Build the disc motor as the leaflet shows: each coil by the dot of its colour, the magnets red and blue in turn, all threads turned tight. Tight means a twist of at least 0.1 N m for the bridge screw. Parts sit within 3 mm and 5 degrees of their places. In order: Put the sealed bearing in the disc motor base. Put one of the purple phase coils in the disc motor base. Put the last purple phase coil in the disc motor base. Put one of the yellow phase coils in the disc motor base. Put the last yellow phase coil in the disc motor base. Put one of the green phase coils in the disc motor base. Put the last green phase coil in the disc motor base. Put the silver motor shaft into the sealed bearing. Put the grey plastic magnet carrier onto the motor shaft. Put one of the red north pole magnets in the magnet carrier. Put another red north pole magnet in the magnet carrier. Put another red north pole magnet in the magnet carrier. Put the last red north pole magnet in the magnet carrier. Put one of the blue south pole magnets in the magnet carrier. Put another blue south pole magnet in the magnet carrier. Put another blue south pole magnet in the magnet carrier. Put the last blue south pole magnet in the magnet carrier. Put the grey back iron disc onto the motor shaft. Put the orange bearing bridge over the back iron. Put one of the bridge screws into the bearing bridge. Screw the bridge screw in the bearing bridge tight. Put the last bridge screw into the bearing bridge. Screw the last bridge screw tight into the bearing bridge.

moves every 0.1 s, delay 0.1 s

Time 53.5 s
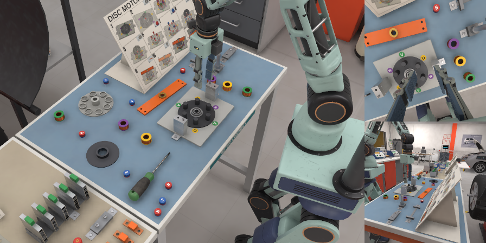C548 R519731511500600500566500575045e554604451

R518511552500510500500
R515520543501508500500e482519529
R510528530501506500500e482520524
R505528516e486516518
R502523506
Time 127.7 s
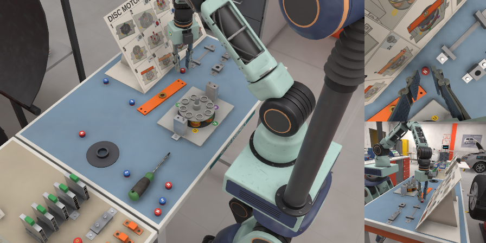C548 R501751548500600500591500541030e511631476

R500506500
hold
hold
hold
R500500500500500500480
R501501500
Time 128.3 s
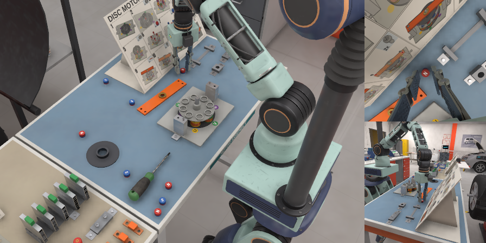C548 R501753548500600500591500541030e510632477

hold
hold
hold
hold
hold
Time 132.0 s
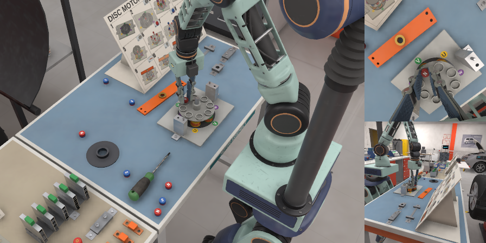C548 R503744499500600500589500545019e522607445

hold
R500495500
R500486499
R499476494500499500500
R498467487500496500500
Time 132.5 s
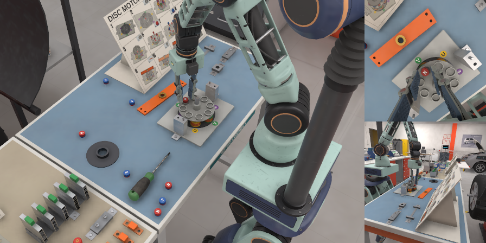C548 R503741499500600500589500545030e524606444

R496466474500493500500
R494472460500490499500
R493480449500487499500
R492487445499487500500
R491493444499487500500
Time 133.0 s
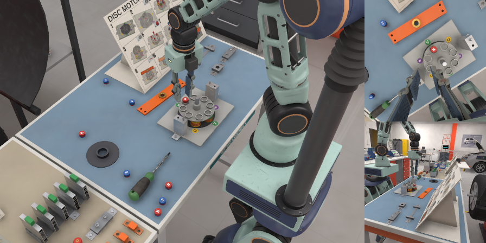C548 R500725482500600501581500558030e545597433

R491497443499488499500
R491500442499488499500
R491502443499488500500
R491506443499488500500
R491510443499487500500
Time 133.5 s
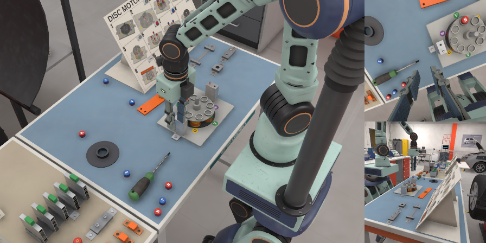C548 R496724451500600501566499575030e558595432

R492518445499488500500
R493527450498489500500
R494535461498491500500
R496538476
R498535487e466512479
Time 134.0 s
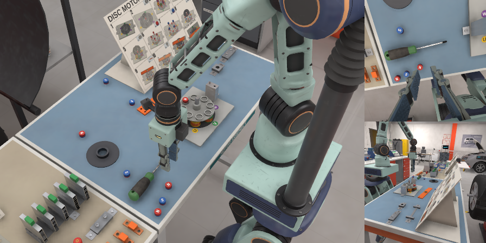C548 R491735423501600501548499588030e546597422

R499528495499499501500
R500518499
hold
hold
R500500500
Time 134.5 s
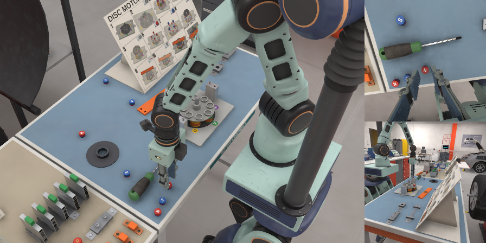C548 R491748420500600501547499588030e533601416

hold
R500503500
R500507500
R500510500
R500510500
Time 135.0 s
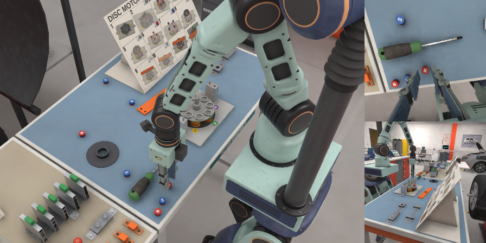C548 R491749420500600500547500588030e532602416

R500509500
R500507500
R500505500
hold
hold
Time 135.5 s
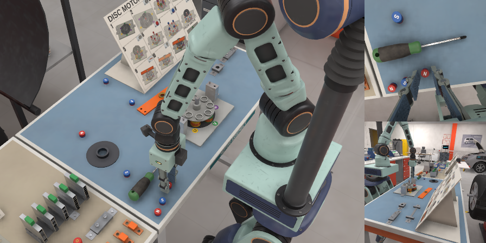C548 R491754420500600500547500588030e527604415

hold
R499499500500500500481
hold
hold
hold
hold
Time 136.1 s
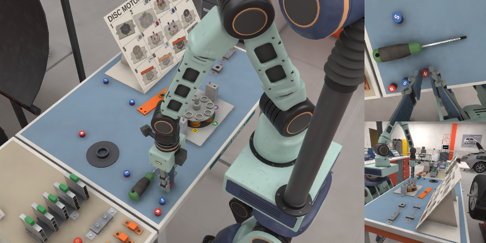C548 R491754420500600500547500588019e527604415

hold
hold
R500492500
R500484500
R500476501
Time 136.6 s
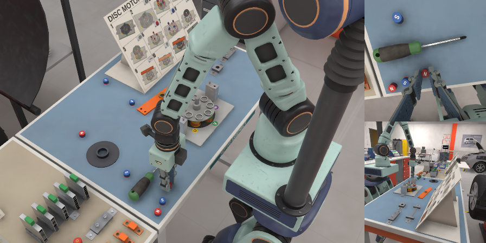C548 R491752420500600500547500588018e529603415

R499471504
R499469513
R499468524
R501472537
R504479547
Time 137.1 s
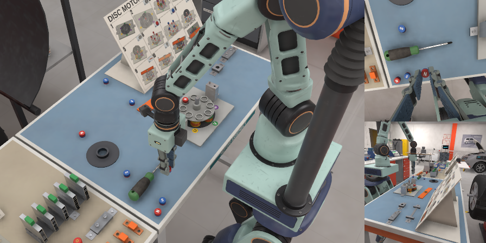C548 R490737425500600500547500588018e544597422

R509486553
R514491554
R519496553
R522499552
R526501551
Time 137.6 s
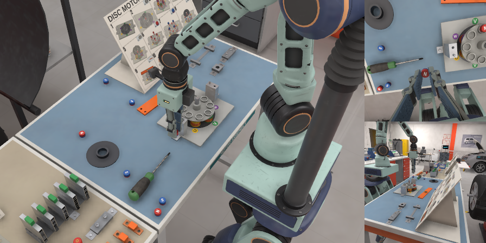C548 R496729453499600499547501588018e553595431

R530503549
R534506546
R536509542
R534515534
R529520526e474505507
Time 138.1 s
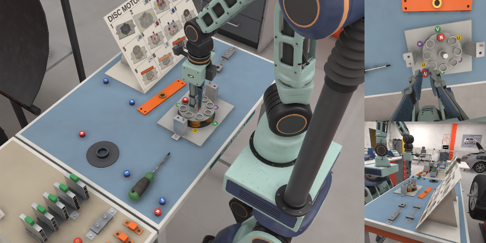C548 R513731478499600499547501588018e553595435

R519522515
R508520506
R503512501
hold
hold
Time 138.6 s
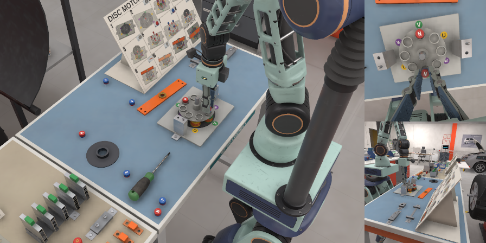C548 R522740486500600500547500588018e541598439

hold
hold
R500502500
R500504500
R499506500
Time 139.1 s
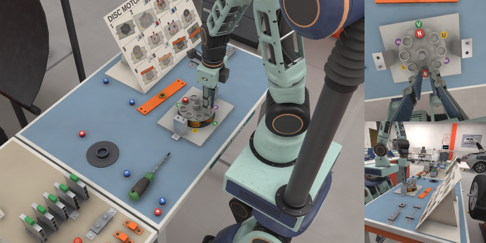C548 R522741486500600500547500588018e541598439

R500506500
R500505501
R500504500
R500503500
hold
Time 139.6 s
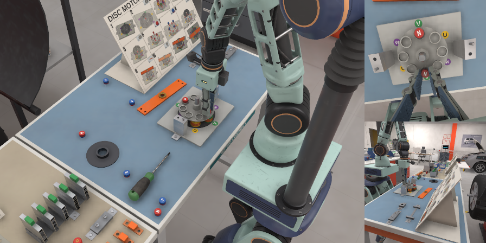C548 R522744486500600500547500588018e538599441

hold
R500500500500500500510
R500500500500500500507
hold
hold
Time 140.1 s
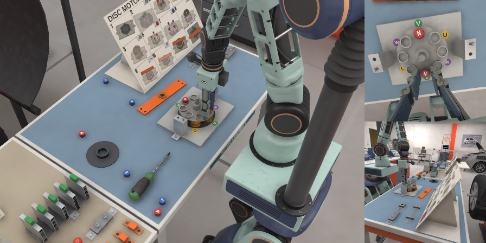C548 R522744486500600500547500588026e537600441

R500498500
R499490500
R497480499
R487470498500501500500
R475465496500503500500
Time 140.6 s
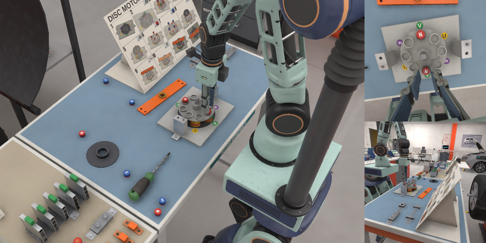C548 R521738485500600500547500588026e542598438

R459470493500504499500
R447478491500504499500
R440486490500504500500
R439491490499505500500
R439494489499505500500e458513489
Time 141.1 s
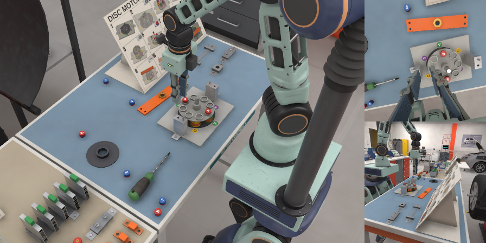C548 R495725481501600501553499585026e543597433

R439497489500504501500e459515488
R439499489500504501500
R439501490499504501500
R439504490499504501500
R438506490500505502500
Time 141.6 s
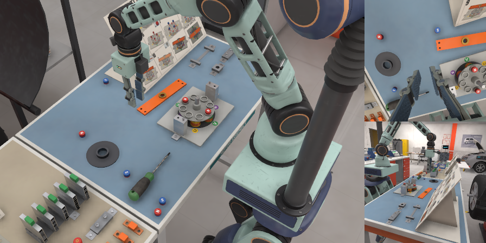C548 R461723476502600500560499580026e520606428

R438509490500505502500
R440512491500504501500
R443520492500504501500
R447528491500504502500
R460535494500503502500e470538501
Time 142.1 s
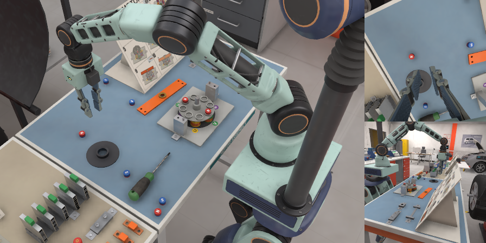C548 R429731470502600500567499574026e498624427

R475538496
R487534499
R495525501
R499513501
hold
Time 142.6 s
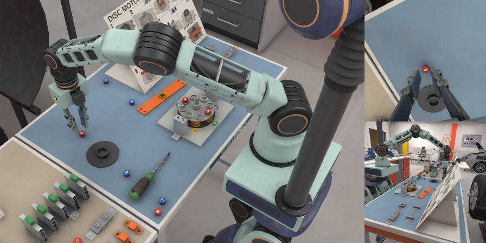C548 R419748469501600500568500573026e487639428

hold
hold
R501505501500500500504
R501510501
R501511500
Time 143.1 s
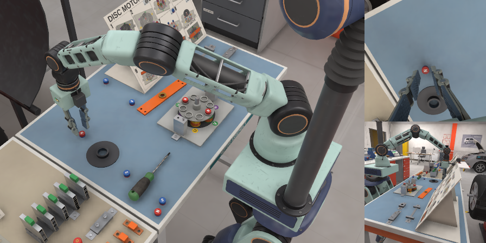C548 R419749469500600500568500573030e487640429

R500509500
R500508500
R499506500
R500503500
R500501500
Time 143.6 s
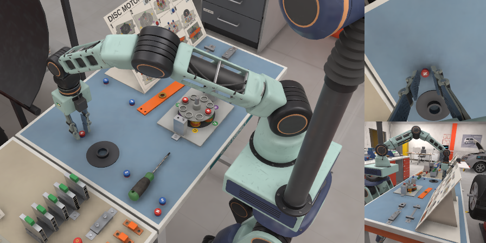C548 R419754469500600500568500573030e485642429

hold
hold
R500500499500500500481
R500499499
hold
hold
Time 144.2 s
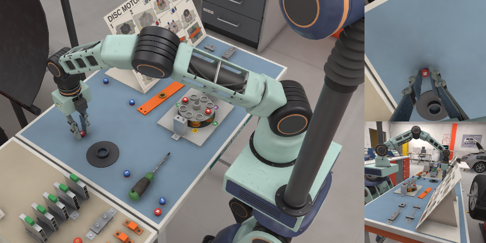C548 R419754468500600500568500573019e485642429

hold
hold
hold
hold
R500493500
R500484500
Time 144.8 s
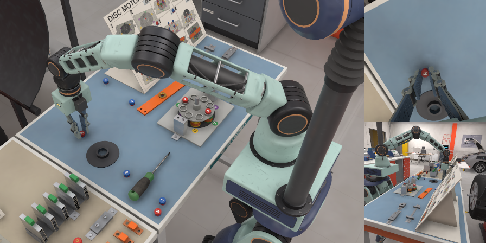C548 R419753468500600500568500573018e485642429

R501476500
R503472501
R513468503500503499500
R523468504500506499500
R536472506500507500500e524469491
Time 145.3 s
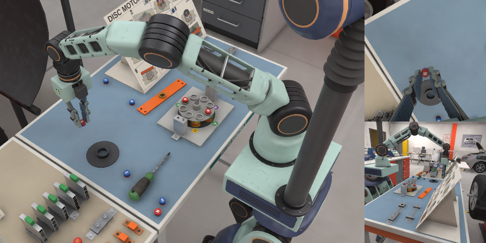C548 R423739469500600500570500571018e490634428

R547479508500509500500
R553485508500510499500
R554490509500509498500
R555494509500509499500
R555497509500509499500
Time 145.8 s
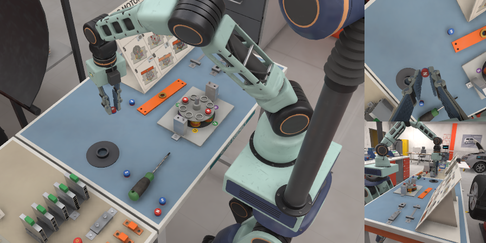C548 R449729473499600500581501558018e506616425

R556498509500509499500
R555500509500509499500
R556502509500509499500
R555503509500509499500e526486504
R555505509500509498500e523489504
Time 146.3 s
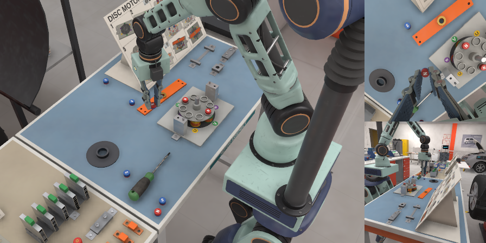C548 R480729478499600500590501543018e524604427

R553508508500509498500e521491507
R546514508500507499500e513495508
R537518507500505499500
R522520504500504499500
R509518502
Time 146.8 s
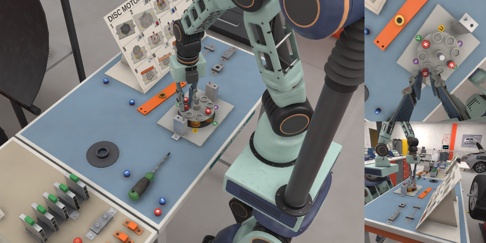C548 R505736482500600500595500531018e534600431

R502511501
hold
hold
hold
R500501500
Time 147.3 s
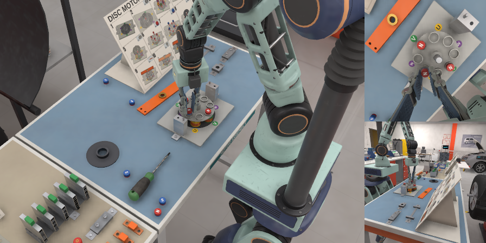C548 R506740483500600500595500530018e530602433

R500502500
R500504499
R500505500
R500506500
R500506500
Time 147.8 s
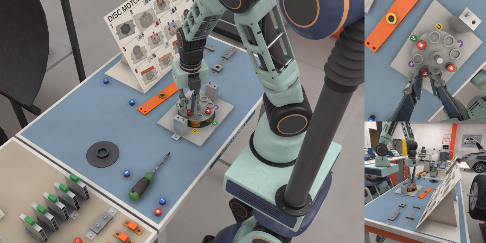C548 R506742482500600500595500530018e528602433

R500505500
hold
hold
hold
R500500500500500500511
hold
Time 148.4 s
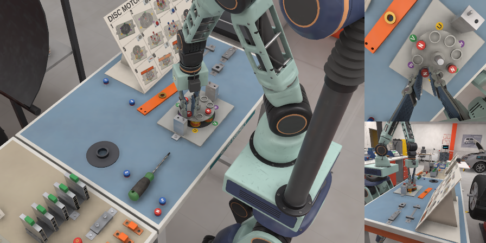C548 R506744482500600500595500530018e527603434

hold
hold
R500495499
R500485499
R499475494500495500500
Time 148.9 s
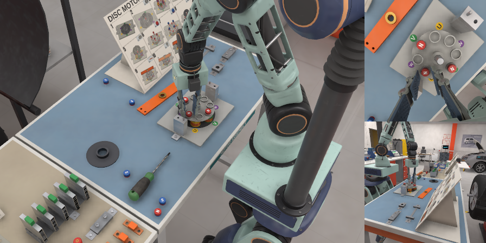C548 R506742482500600500595500530030e527603434

R496467485500487500500
R494467475500479500500
R491474465500472500500
R489482458500468499500
R488488453500467499500
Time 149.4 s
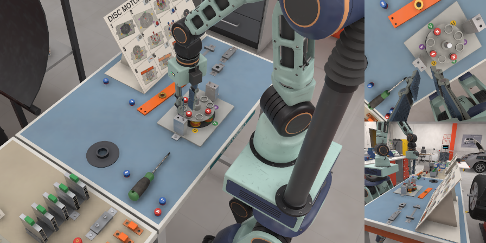C548 R503727469500600500579500562030e551596431

R487492451499468500500
R487495450499468500500
R487497450499467500500
R487499448499467500500
R487501448499468500500
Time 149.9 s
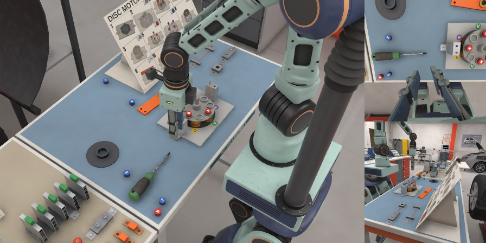C548 R496723442500600501527499596030e561595433

R486504447499467500500
R486507448499467500500
R486509449499468500500
R487515450498468500500
R487524451498468500500
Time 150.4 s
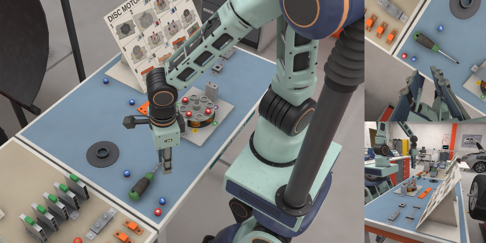C548 R488727414500600501466499594030e552595424

R489532460499474500500
R492538472499484500500
R495537484498492500500
R498530494
R499519499499500501500
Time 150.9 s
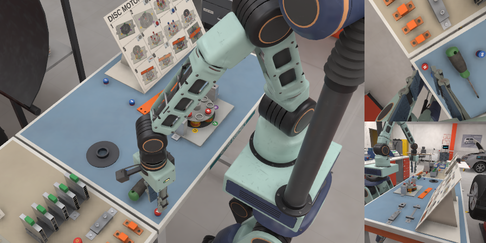C548 R484744398501600501436500577030e535602407

R500508501
hold
hold
hold
R500505500
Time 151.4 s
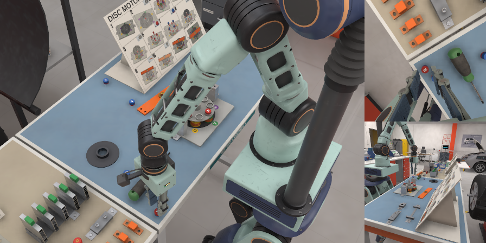C548 R484748398500600500436500577030e531604406

R500510500
R500511500
R500510500
R500508500
R500506500
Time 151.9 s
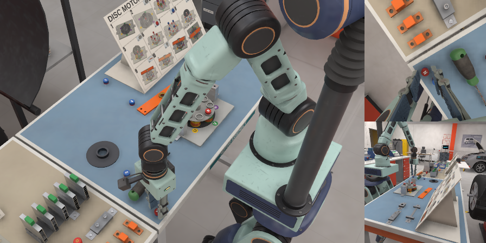C548 R484753398500600500436500577030e528606404

hold
hold
hold
R500500500500500500481
hold
hold
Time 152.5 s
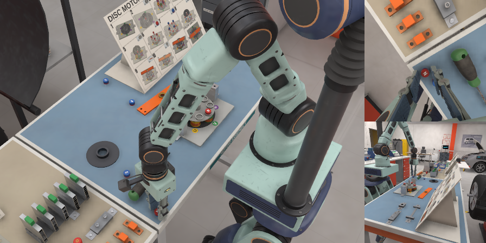C548 R484754398500600500436500577027e526607404

hold
hold
hold
hold
hold
R500492500
